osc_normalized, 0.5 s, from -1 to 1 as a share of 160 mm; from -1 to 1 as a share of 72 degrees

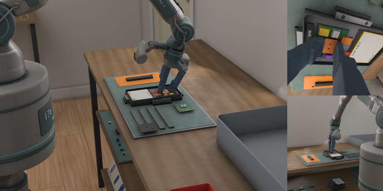R 521 281 42, -30 12 -95, -92 -30 25, 23. Base. Camera 574 -1356 706, -7 92 -39, 100 6 -4

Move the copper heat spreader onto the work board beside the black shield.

[0.016, 0.002, 0.010, 0.000, -0.004, 0.001, 0.59, 0.000, 0.000, 0.000]
